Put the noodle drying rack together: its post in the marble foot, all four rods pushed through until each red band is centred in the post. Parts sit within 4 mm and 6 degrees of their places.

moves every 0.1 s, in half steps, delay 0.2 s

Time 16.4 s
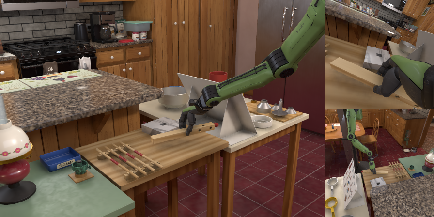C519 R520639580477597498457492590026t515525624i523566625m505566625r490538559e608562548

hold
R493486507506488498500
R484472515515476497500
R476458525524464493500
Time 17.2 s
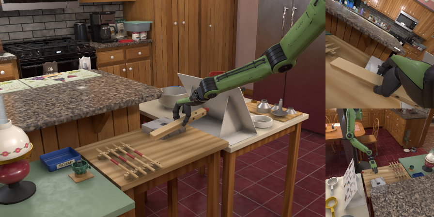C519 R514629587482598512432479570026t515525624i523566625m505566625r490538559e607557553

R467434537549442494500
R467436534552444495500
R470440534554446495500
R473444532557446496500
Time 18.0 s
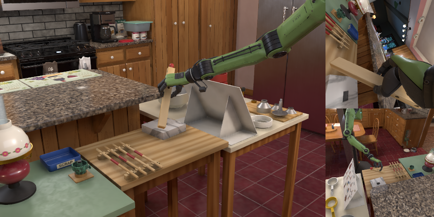C519 R501603603461571558408470475026t515525624i523566625m505566625r490538559e606546563

R496474522564458503500
R499488517558468505500
R503502512548478504500
R503520505528490503500
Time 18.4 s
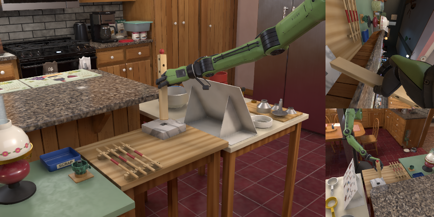C519 R498596609439541568423491437026t515525624i523566625m505566625r490538559e604546562

R501528502511502502500
R499522498
R499508498
hold
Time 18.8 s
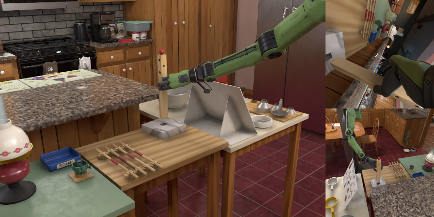C519 R498599610435527571427501432026t516525624i523566625m505566625r490538559e600549558

hold
R502498499501500502500
R499498498504498502500e496502498
hold
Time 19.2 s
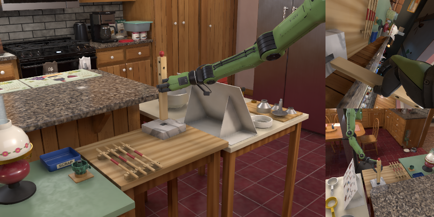C519 R498600610435527571426501432026t516525624i523566625m505566625r490538559e600549557

hold
hold
hold
R501500497
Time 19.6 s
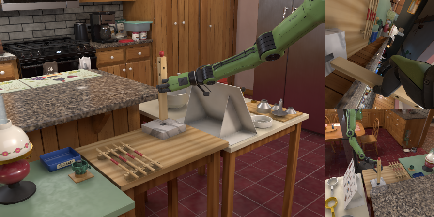C519 R498600610434526571427501432026t516525624i523566625m505566625r490538559e600550557

R501510497e500510500
R502524499e500526500
R500536500e500538500
R498536501e501540502
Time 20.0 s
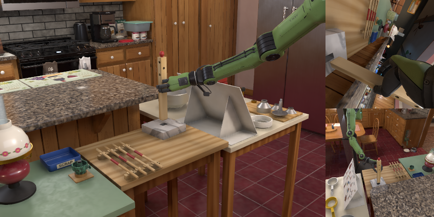C519 R498601609434526571427501432026t516525624i523566625m505566625r490538559e600552557

R500526500e501530502
Re501512502
hold
hold
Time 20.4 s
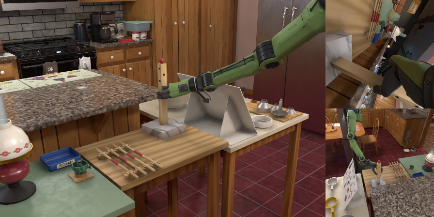C519 R498608610434526571427501432026t516525624i523566625m505566625r490538559e600558557

hold
hold
R500502500
R500512500e501516502
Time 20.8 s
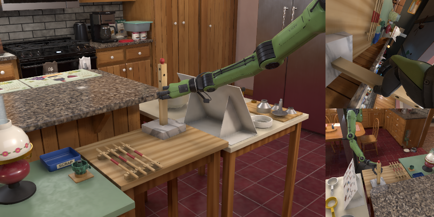C519 R498608610434526571427501432026t516525624i523566625m505566625r490538559e600557557

R499526498e502530503
R500534500e502536503
R500522500e501524502
R500508500e500510500
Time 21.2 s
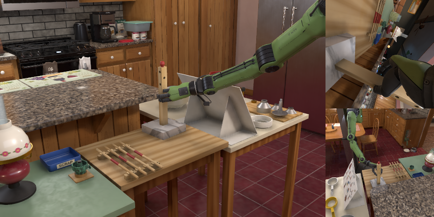C519 R498613610434526571427501432026t516525624i523566625m505566625r490538559e600563557

hold
hold
hold
Rt502527491i498486496m500487495
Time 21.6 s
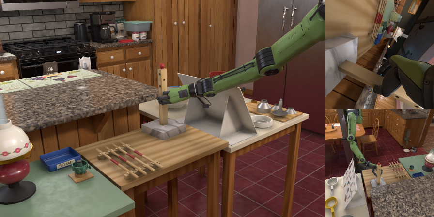C519 R498614610434525571427501432026t515525624i523566625m505566625r490538559e600564557

Rt501512497i499494498m500494498
Rt500499500i500501500m500501500
Rt500498500i500502500m500502500
Rt500498500i500503500m500503500
Rt501497500i500504500m500504500
Rt500492500i500509500m500509500r500501503
Rt500494500i501507500m501507500r500501504
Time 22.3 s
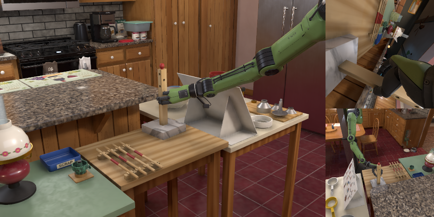C519 R498614610434526571427501432033t515522624i523570625m505570625r490538559e600564557

Rr500501505
Rr500501504
Rm500501500
Rt500501500
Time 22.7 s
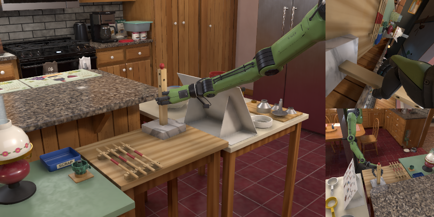C519 R498614610434526571427501432046t515516624i524577625m506577625r490539564e600564557

hold
hold
R511496491498494497500t500506500i500493500m500493500
R520492480495490489500t500512500i500488500m500488500
R532488465490490481500t500511500i500488500m500488500
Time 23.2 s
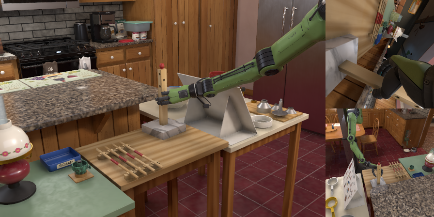C519 R499614608433528569429502430039t515520624i524573625m506573625r490540565e601563558

R537486447482496473500t500505500i500495500m500495500
R534492432467514472500t500504499i499497499m500497499
R530502422454536478500t501507498i499496499m500495498r500501499
R532506421450550485500t500501500i500499500m500498500r500500501
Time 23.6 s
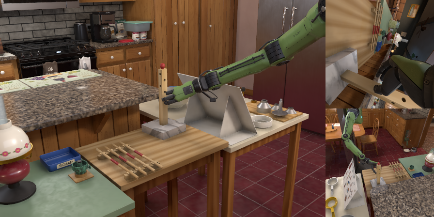C519 R506613597443551565426502433020t515529624i524564625m506565625r490540565e613554569

R538508427450554490500t500504500i500499500m500498500r500501500
R544510432452556496500t501514496i499493498m500493498r500500498
R550512434452556500500t500501500i500499500m500499500r500500501
R554512433455556504500t499495502i500503501m500503501r500500501
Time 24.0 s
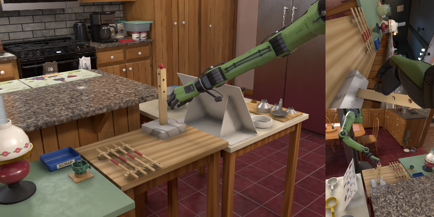C519 R515616581471576559406488468005t516539622i523558624m506558624r490540564e617550572

R558514435456556505500t499491503
R559514437457556507500
R562512437458556509500
R562512437461558509500
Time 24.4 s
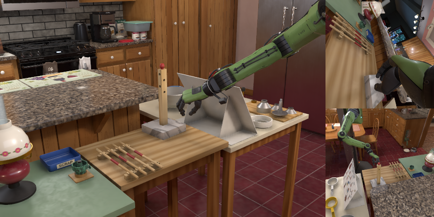C519 R526619569486589542402481508017t515531624i523563625m506563625r490540566e621551572

R563512436461558509500
R565510438462558511500
R567508439462558511500
R567510439462558511500
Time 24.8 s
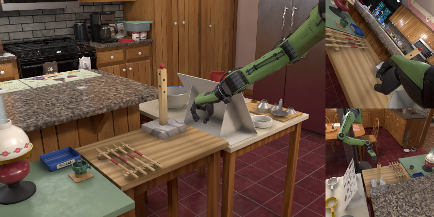C519 R541621553491598517420483557018t515530625i523563625m506563625r490540566e626557569

R567510439462556511500
R562510442464552512500
R557508448469546508500
R543506460477536505500
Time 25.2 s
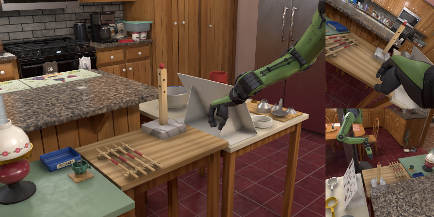C519 R553622541486599497446494584018t515530625i523563625m506563625r490540566e634565564

R529504471483524504500
R513504484491512501500
R506502494497504499500
hold
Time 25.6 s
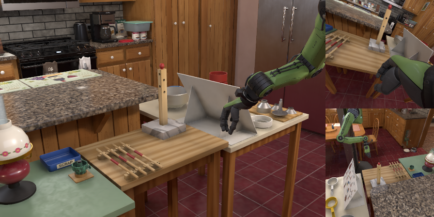C519 R559623535481597488463504593018t515530625i523563625m506563625r490540566e639569560

R500500500500500500500
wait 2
B505500503
B513500507
B522500511
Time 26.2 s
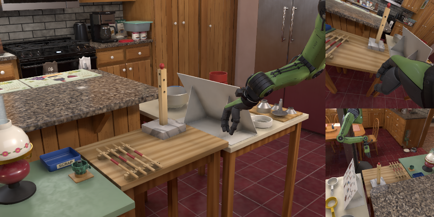C519 R559623535481597488464504593018t515530625i523563625m506563625r490540566e638569559

B531500515
R496502498 B540501520
B548501525
B555501527
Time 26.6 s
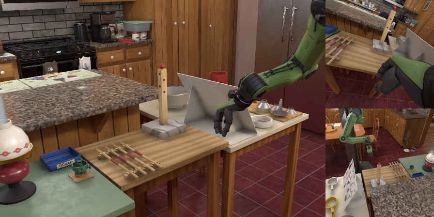C519 R547623529481597487460504592018t515530625i523563625m506563625r490540566e622569555

R498500497 B561502529
B565502532
B569502533
R499500498 B571502533
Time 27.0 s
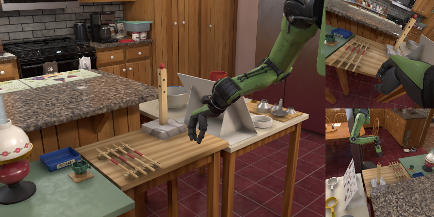C519 R519623512482597486453504588018t515530625i523563625m506563625r490540566e590569544

B572502535
B572502535
B571503535
B568502534
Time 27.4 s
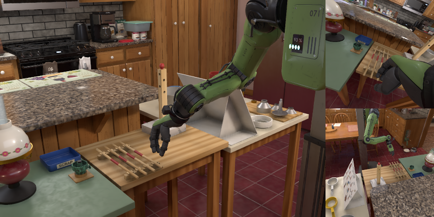C519 R482623485484597484443504582018t515530625i523563625m506563625r490540566e553569528

B564502530
B558502527
B552502526
B545501521
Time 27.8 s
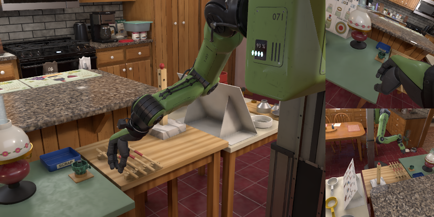C519 R457623463486597483436504577018t515530625i523563625m506563625r490540566e521569509

B538501517
B529501513
B519501509
B510500504
